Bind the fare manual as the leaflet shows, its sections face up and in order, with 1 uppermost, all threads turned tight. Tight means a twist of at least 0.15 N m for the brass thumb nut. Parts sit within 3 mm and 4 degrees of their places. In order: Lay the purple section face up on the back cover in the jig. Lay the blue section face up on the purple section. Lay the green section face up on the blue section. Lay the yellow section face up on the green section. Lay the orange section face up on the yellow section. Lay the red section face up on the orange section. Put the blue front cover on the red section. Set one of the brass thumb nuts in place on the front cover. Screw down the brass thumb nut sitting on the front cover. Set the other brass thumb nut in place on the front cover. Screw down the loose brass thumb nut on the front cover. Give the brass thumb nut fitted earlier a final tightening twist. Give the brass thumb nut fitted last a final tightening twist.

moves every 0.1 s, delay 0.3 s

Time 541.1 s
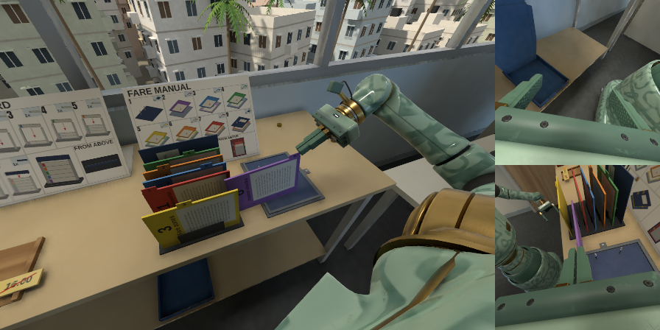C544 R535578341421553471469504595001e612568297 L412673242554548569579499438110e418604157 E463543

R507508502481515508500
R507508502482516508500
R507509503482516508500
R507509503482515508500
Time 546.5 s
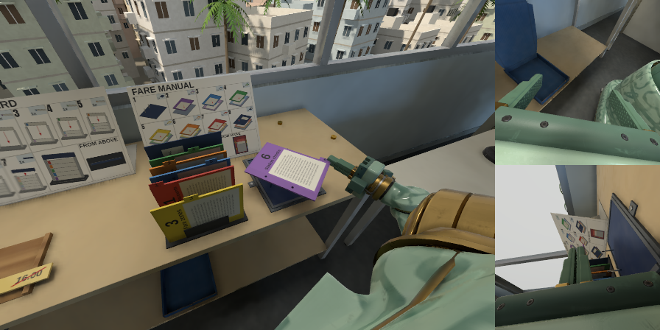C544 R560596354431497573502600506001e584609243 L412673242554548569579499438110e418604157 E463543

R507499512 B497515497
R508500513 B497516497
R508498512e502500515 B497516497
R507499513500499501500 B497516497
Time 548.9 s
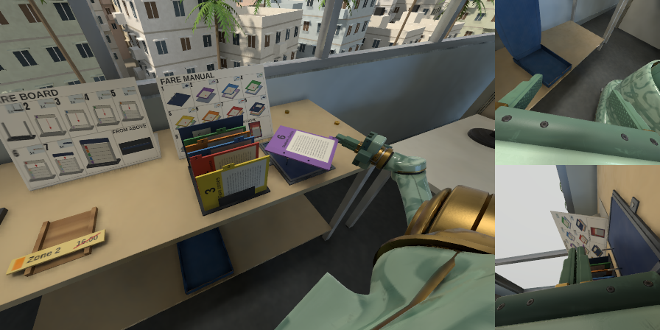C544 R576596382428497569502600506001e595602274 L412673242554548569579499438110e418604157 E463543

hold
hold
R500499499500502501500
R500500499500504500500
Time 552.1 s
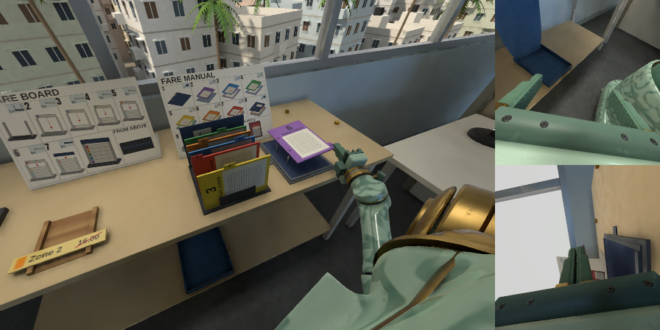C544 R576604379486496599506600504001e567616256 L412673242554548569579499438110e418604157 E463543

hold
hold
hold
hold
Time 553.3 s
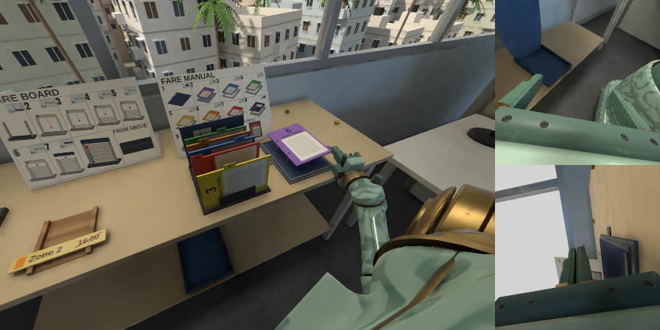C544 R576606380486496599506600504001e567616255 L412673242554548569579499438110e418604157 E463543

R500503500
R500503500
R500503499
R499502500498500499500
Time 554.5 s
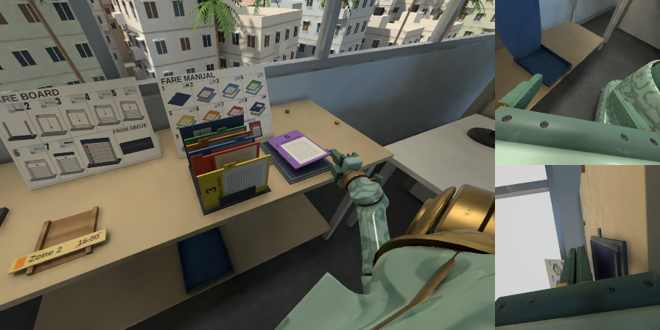C544 R576610380487506599510599496001e567616255 L412673242554548569579499438110e418604157 E463543

hold
hold
R501499500500500500524
hold
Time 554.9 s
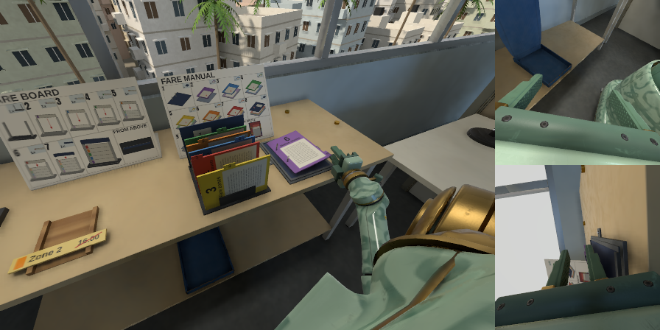C544 R576610380487506599510599495026e567616255 L412673242554548569579499438110e418604157 E463543

R504499499
R513499497
R523499494e523493494
R529500493
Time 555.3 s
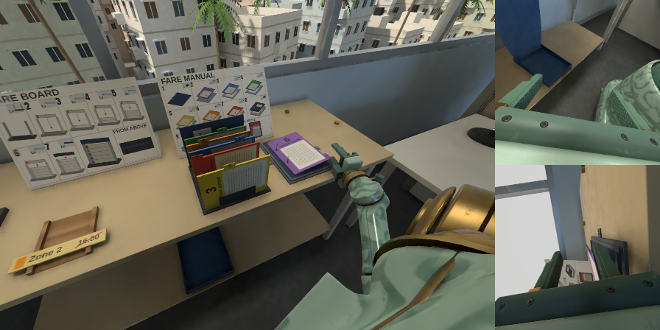C544 R576610380487506599510599495051e567616255 L412673242554548569579499438110e418604157 E463543

R531498493501499499500
R527489493503495496500
R520478494506490493500
R507469497509485490500
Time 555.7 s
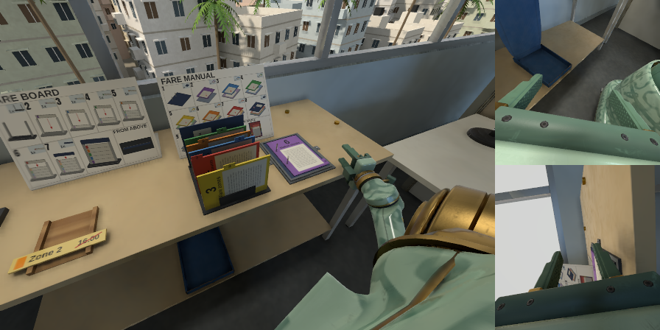C544 R586610378487506599510599495050e575614253 L412673242554548569579499438110e418604157 E463543

R496465498511482488497
R486469499512481487500
R479476499513481487497
R472484500513481487500
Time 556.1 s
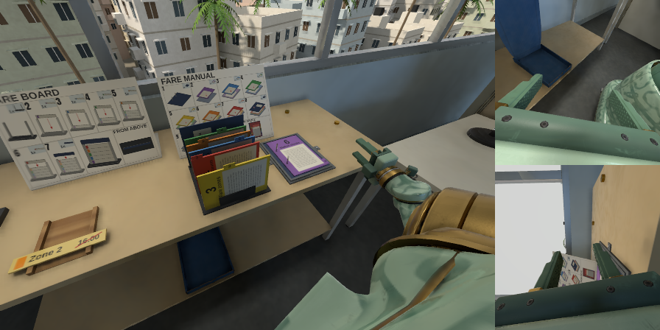C544 R592599376470498595522597509050e588608253 L412673242554548569579499438110e418604157 E463543

R467491500512481487496e504497521
R464494500512480487500
R465495500512480487497
R465495499512481487500
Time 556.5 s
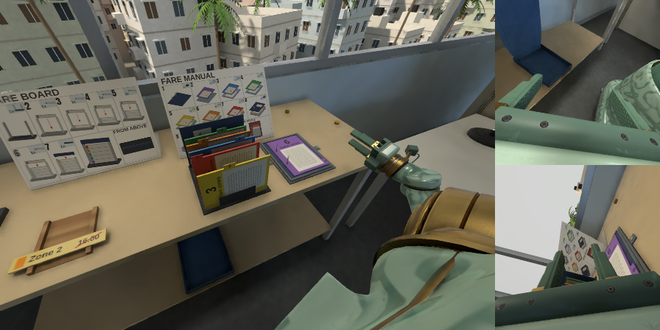C544 R584590375447490584533589532044e593605260 L412673242554548569579499438110e418604157 E463543

R465495499512481487497
R466496499512481487500
R466496499512481487496
R466496498512481486500
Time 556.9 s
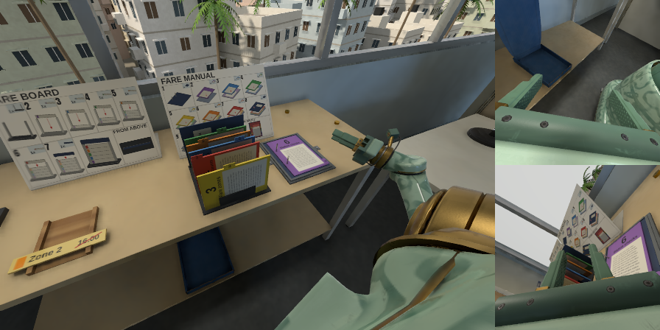C544 R567588375420490559536571560034e596602270 L412673242554548569579499438110e418604157 E463543

R467497498512481486497
R468497498512481487500
R468497498512481487496
R469497499511481487500
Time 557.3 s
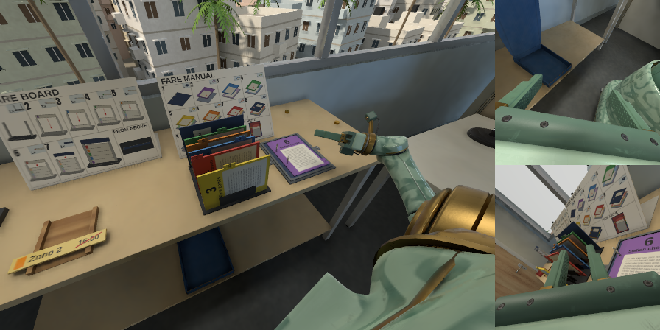C544 R552586374406499533527551581027e600595283 L412673242554548569579499438110e418604157 E463543

R469497499511481487500
R469498499512482487500e492476534
R470498499512482486500e488476533
R471498499512482486500
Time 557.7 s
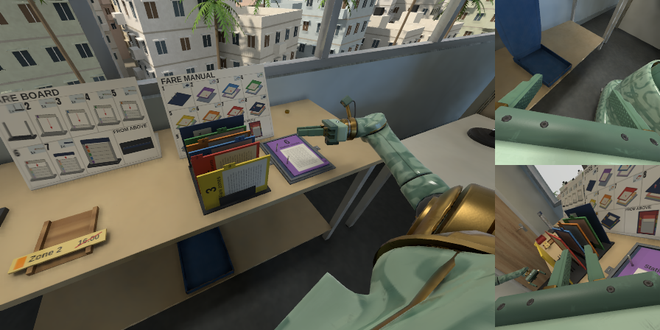C544 R537585374401514505509531595023e601585297 L412673242554548569579499438110e418604157 E463543

R472498499513481487500
R472498500512481487500
R473498500512482487500
R476498500510485489500
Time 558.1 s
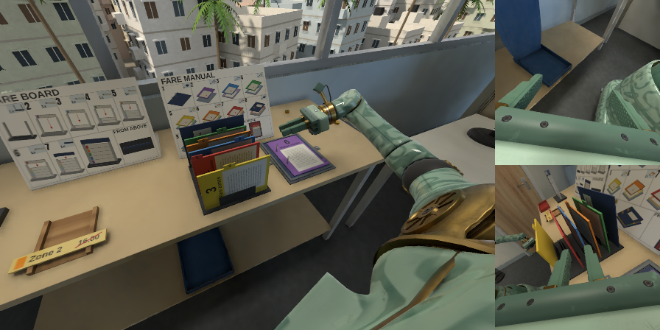C544 R524585373408535482486513598023e596574312 L412673242554548569579499438110e418604157 E463543

R481498501508488491500
R490498501505493495500
R496499500
hold
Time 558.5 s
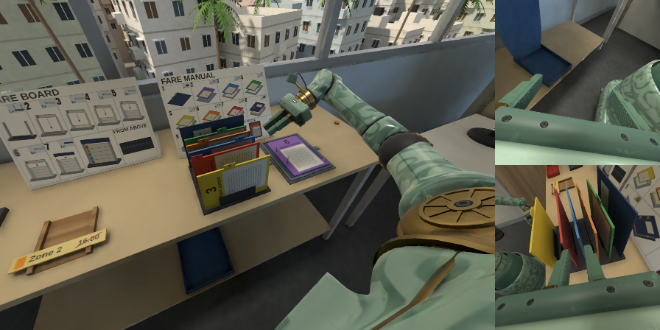C544 R513584373423554467462502593023e585566324 L412673242554548569579499438110e418604157 E463543

hold
hold
R500499499
R500499498 B500498500
R499499497 B501496501
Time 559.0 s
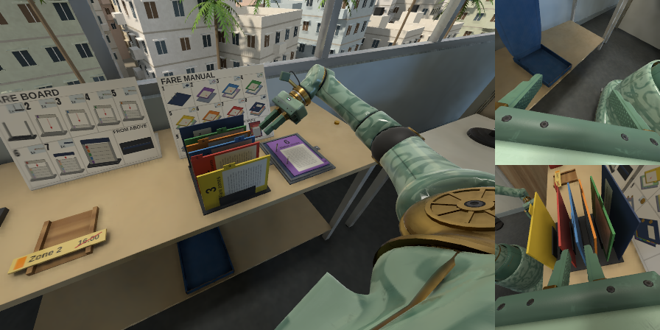C544 R511584373426557466459501591023e581564327 L412673242554548569579499438110e418604157 E463543

R498500496 B501495501
R497500495 B501494501
R497499494 B501493501
R496500494 B502492501
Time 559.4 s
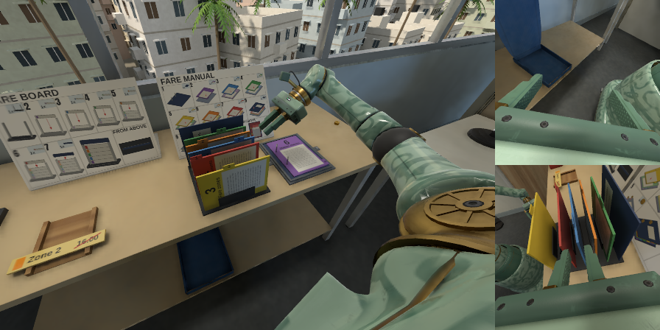C544 R511584372425557466459500591023e581565326 L412673242554548569579499438110e417604157 E463543

R495500493 B502491502
R495499492500501500500 B502489502
R495499490 B502488502
R495500491 B502488502
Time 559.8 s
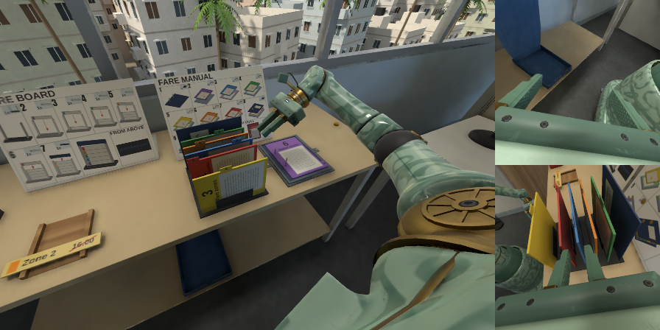C543 R509584370426557466459501591023e582566326 L412673242554548569579499438110e418604157 E463543

R493500490 B502487502
R492499489 B503486502
R493499489500501500500e502508496 B503485503
R493500489 B503485503
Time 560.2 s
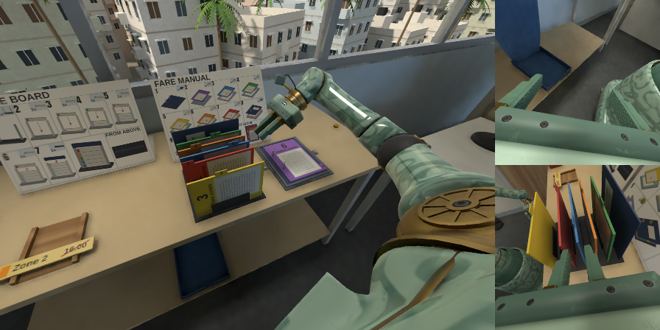C544 R507584366425558467460501591023e584567323 L412673242554548569579499438110e417604157 E463543

R492499487 B503484503
R492499488 B503484503
R493500488 B503484503
R492500488500501500500 B503483502
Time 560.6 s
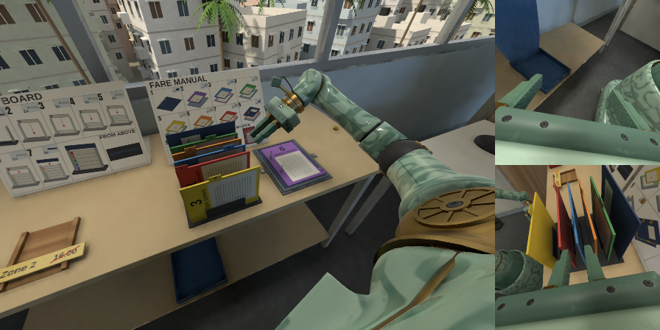C544 R504583361425558467460501592023e585570322 L412672242554548569579499438110e418603157 E463543

R492499488 B503483502
R492499488 B503484503
R492499488 B503484503
R492500488500501501500 B503485503
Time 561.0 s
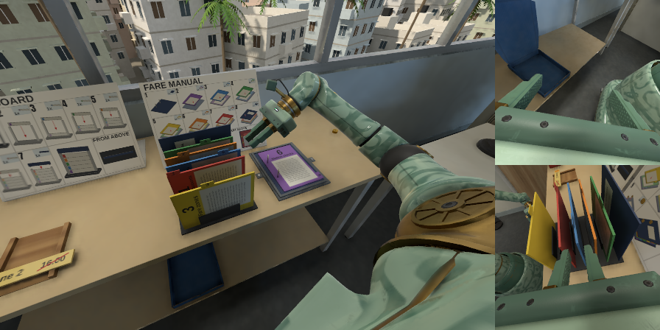C544 R500583356425558468461501592023e586572320 L412672242554548569579499438110e417603156 E463543

R493500489 B503485503
R493500489 B502485502
R493499490 B502486502
R494499490 B503487502
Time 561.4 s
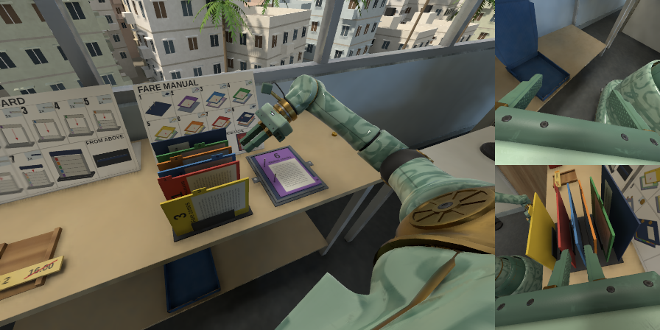C544 R496584350424557469462500593023e586574318 L412672242554548569579499438110e417603156 E463543

R493499491 B502488502
R494500492 B502489502
R496499492500501500500 B502490502
R495499493 B502491502
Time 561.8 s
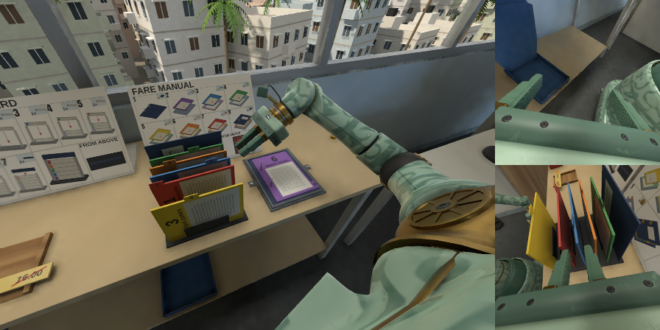C544 R493583346424557469462500593023e586575318 L412672242554548569579499438110e417604157 E463543

R496499494e497505498 B501492501
R497500495 B501494501
R498500496 B501495501
R497500496 B501496501
